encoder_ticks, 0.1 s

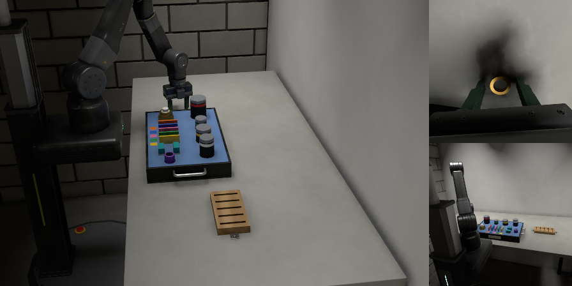R joints -37 45 110 0 25 112, 396 175 13, 0 0 -100, 97 26 0, 55. Torso joints 485. Base. Camera 314 -1698 903, 11 87 -49, 99 -13 -1
1624,2559,3305,2048,2329,3327,55,485,0,0,2048

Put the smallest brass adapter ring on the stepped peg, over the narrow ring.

1622,2559,3304,2048,2331,3329,27,485,0,0,2048
